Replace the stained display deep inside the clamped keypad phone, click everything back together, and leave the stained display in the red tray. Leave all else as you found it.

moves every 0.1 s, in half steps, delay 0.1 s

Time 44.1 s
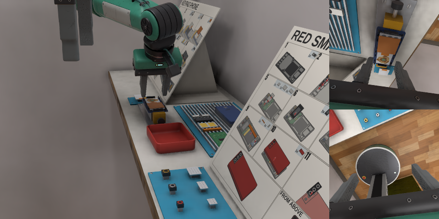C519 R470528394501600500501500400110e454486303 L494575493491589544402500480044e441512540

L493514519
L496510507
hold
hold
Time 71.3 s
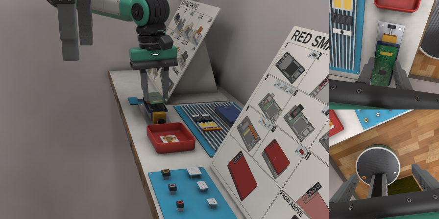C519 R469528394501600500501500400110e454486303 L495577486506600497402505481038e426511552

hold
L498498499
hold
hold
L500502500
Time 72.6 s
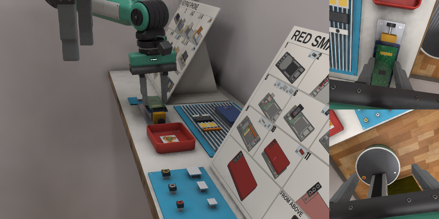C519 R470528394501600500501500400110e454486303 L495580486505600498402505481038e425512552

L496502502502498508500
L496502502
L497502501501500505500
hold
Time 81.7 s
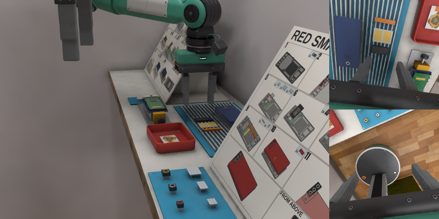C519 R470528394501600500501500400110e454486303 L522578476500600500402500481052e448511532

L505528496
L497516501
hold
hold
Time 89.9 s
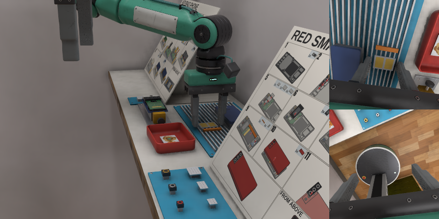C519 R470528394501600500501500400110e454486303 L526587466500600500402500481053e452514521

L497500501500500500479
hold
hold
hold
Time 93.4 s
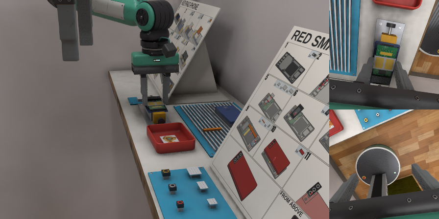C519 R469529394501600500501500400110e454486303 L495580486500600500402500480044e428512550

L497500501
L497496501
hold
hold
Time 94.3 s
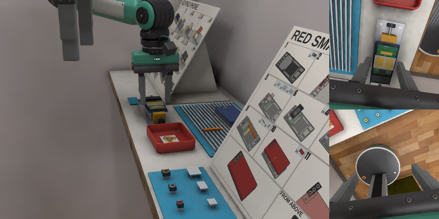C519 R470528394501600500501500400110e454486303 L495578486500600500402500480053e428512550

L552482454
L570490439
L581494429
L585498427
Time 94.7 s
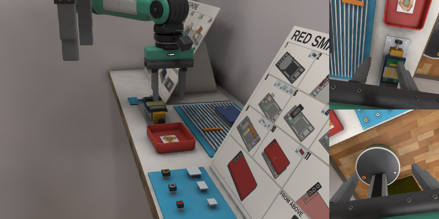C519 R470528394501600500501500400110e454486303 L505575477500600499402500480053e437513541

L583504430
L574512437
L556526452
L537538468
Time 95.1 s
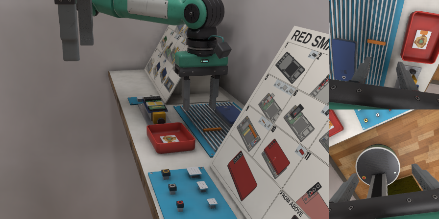C519 R470528394501600500501500400110e454486303 L523576463499600500402499480053e452513523

L517540487
L504530498
L499516502
hold
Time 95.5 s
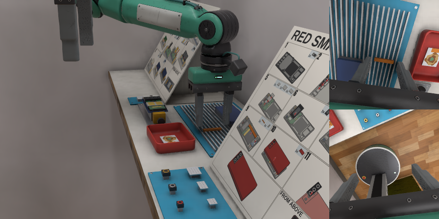C519 R470528394501600500501500400110e454486303 L528584458500600500402500480053e455514515

hold
L497498501
L497500501
L497502501
L499504502
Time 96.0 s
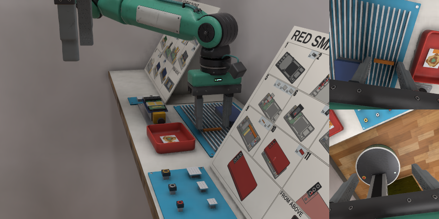C519 R470528394501600500501500400110e454486303 L528585458500600500402500481053e455514515

L499506502
L499506502
L497504501
hold
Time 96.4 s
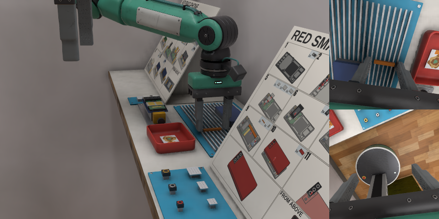C519 R470528394501600500501500400110e454486303 L528586458500600500402500480053e455514515

hold
L497498501500500500480
hold
hold
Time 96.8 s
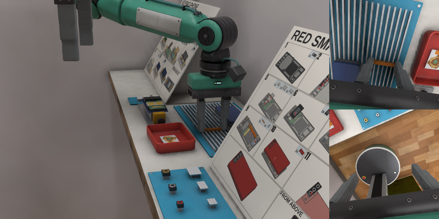C519 R470528394501600500501500400110e454486303 L528586458500600500402500480042e455514515

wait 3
L497490501
L497480501
L496466502
L490458508
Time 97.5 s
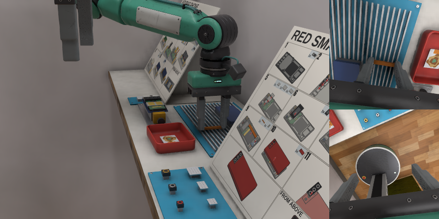C519 R470528394501600500501500400110e454486303 L528585458500600500402500481042e455514515

L474452517
L454456527
L432468541
L414482552
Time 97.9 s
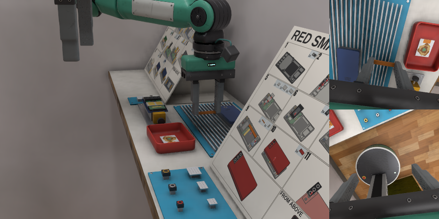C519 R470529394501600500501500400110e454486303 L523576461501600500402501480042e452513523

L406494558
L406500558
L420506550
L438510538
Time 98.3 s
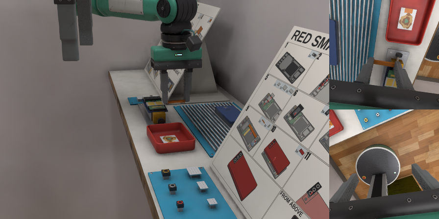C519 R469528394501600500501500400110e454486303 L505574473501600500402501480042e438514539

L462516522
L483518509
L495510501
hold
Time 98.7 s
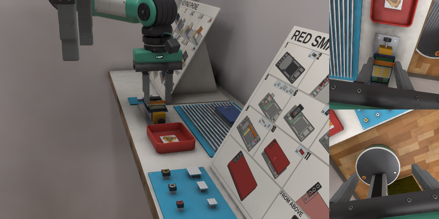C519 R470528394501600500501500400110e454486303 L496577478500600500402500480042e431514545

hold
hold
L498502499
L498506499501502498500
L498508499
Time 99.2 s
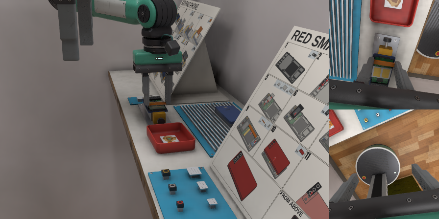C519 R470528394501600500501500400110e454486303 L496577478500600500402500480042e431514545

L499508502
L499510502
L497512501
L497512501
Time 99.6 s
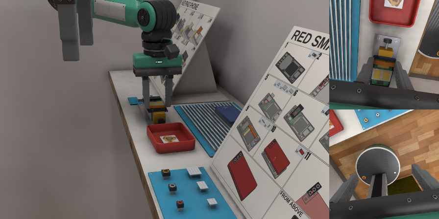C519 R470528394501600500501500400110e454486303 L496579478501600500402501481042e431515545

L497516501
hold
hold
L497510501
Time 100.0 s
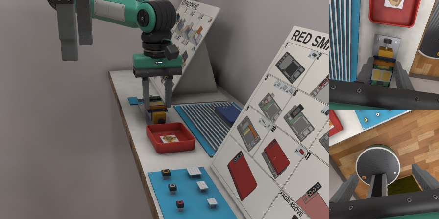C519 R469528394501600500501500400110e454486303 L496579478501600500402501481042e431515544

L497506501500500500510
hold
hold
hold
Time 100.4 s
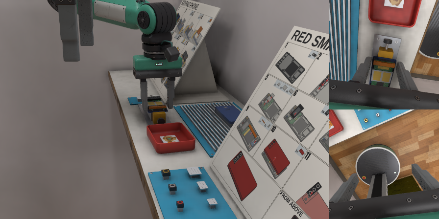C519 R470529394501600500501500400110e454486303 L496581478501600500402501481052e431515544

hold
L497496501
hold
hold
hold
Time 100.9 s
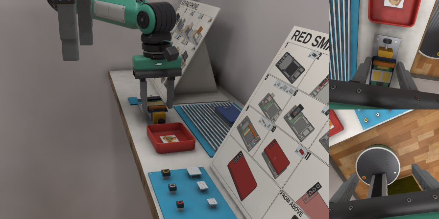C519 R470528394501600500501500400110e454486303 L496580478501600500402501481052e431515544

L498488499
L503478499500500500510
L519472499
L542476499
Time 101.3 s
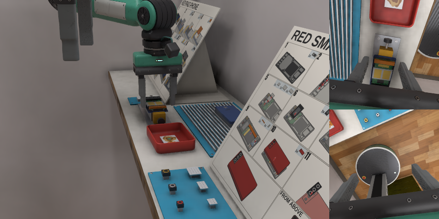C519 R470528394501600500501500400110e454486303 L497578478501600500402501481062e431514545

L573482498
L596490498
L609494496
L610498497
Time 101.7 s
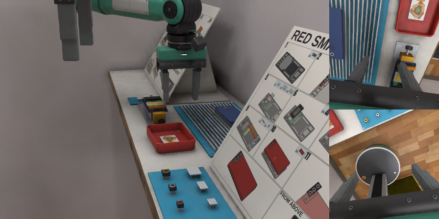C519 R470528394501600500501500400110e454486303 L513575478500600500402500481062e440513540

L610500497
L605504499
L584514498498498499500
L559524498
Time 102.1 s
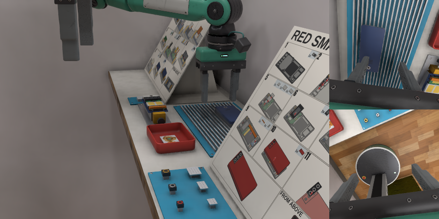C519 R470528394501600500501500400110e454486303 L536576477500600500402500481062e455509527

L531528499501500498500
L511526502
L499516502
hold
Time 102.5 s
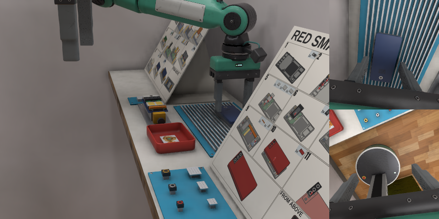C519 R470528394501600500501500400110e454486303 L543581477500600500402500481062e461507519

hold
hold
L499502502
L499508502
L497514501
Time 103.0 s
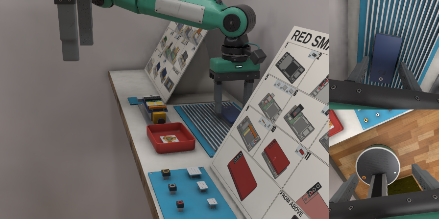C519 R470528394501600500501500400110e454486303 L543582477500600500402500481062e461507519

L497518501
L497516501
L497510501
L497504501
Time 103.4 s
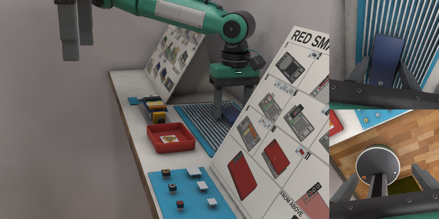C519 R470528394501600500501500400110e454486303 L543586477500600500402500481062e461508517

hold
hold
L497498501500500500477
hold
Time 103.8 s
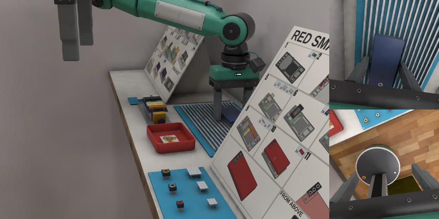C519 R470528394501600500501500400110e454486303 L542586477500600500402500481062e461508517

hold
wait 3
L498490499
L497480501
L495466501
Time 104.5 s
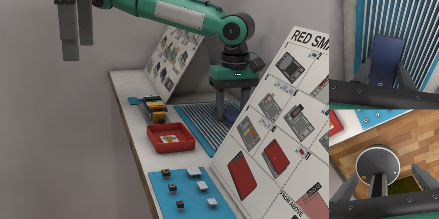C519 R470528394501600500501500400110e454486303 L542586477500600500402500481049e461508517

L486456504
L467452509
L446454513e470500555
L421468521
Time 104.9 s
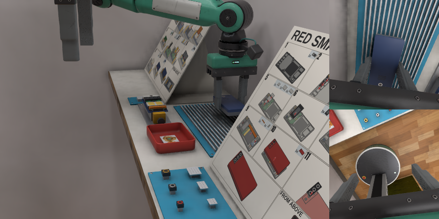C519 R470529394501600500501500400110e454486303 L540578478501600500402501481049e458508523

L402482526
L391496529
L389498528
L389500528
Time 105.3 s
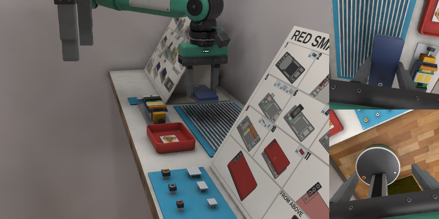C519 R469528394501600500501500400110e454486303 L521574483501600500402501481049e446510538

L392502527
L407506524
L427510518
L457514510
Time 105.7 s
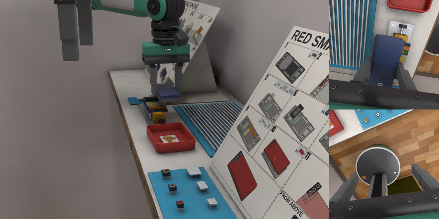C519 R469528394501600500501500400110e454486303 L500574488501600500402501481049e430510551

L482516503
L496510500
L498504499
hold
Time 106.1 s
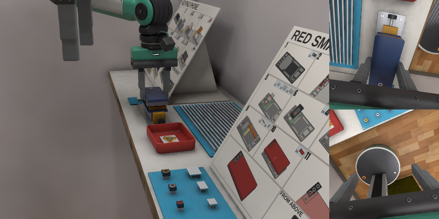C519 R470528394501600500501500400110e454486303 L494577490500600500402500481049e427510553

hold
L496500500
L498504499
L498508499
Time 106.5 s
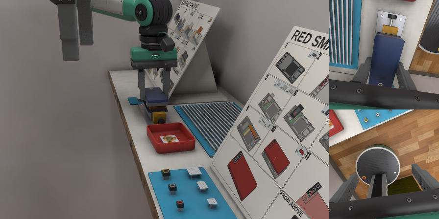C519 R470528394501600500501500400110e454486303 L494577490500600500402500481049e426510553

L498510499
L497510501
L497510501
L498510499
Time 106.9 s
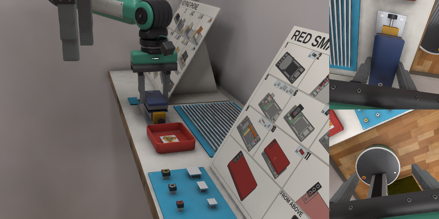C519 R470528394501600500501500400110e454486303 L494580490500600500402500481049e426511552

L497512501501500498500
L497516501
L497522501
L497526501
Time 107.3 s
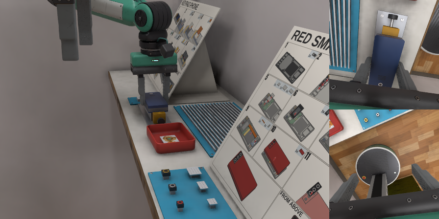C519 R469528394501600500501500400110e454486303 L494581489501600500402501481049e426511552

L497528501
hold
hold
L497520501
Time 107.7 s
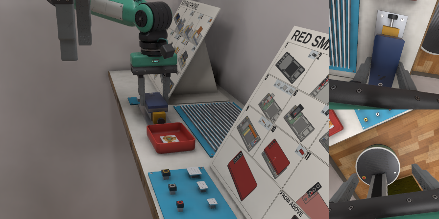C519 R469528394501600500501500400110e454486303 L494581489501600500402501481049e426511552

L497512501500500500513
hold
L497510501
hold
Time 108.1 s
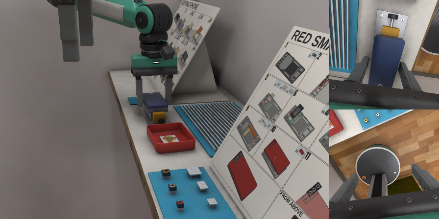C519 R470529394501600500501500400110e454486303 L494583489500600500402500481062e426512551

hold
hold
hold
hold
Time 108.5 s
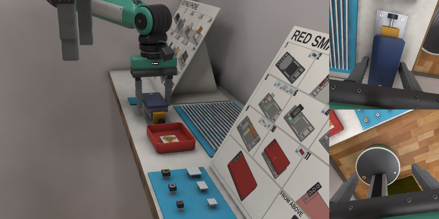C519 R469528394501600500501500400110e454486303 L494582489500600500402500481062e426511552

L500486500
L498470499500500500518
L492446498
L483428497
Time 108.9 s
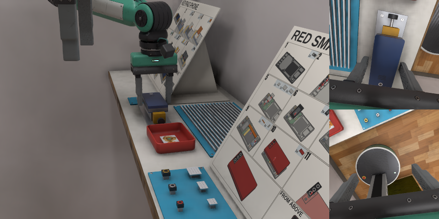C519 R470528394501600500501500400110e454486303 L494580490500600500402500481073e426511552

L469412494
L458406492
L453410489500500500500
L458422492
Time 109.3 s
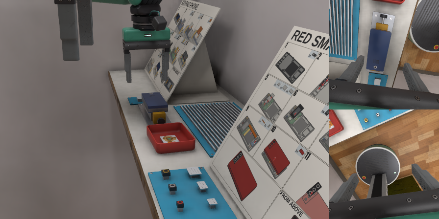C519 R470528394501600500501500400110e454486303 L489563488501600500402501481080e425506558

L469444494
L480464495
L490482497
hold
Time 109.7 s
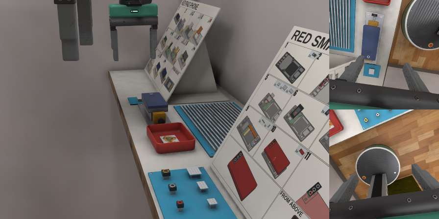C519 R470528394501600500501500400110e454486303 L482551487501600500402501481080e425504561

hold
hold
hold
hold
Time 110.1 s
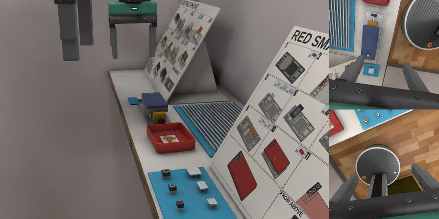C519 R470528394501600500501500400110e454486303 L482550487501600500402501481080e425504561

hold
hold
hold
hold
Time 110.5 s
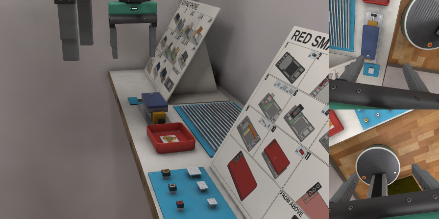C519 R470528394501600500501500400110e454486303 L482550487501600500402501481080e425504561

done
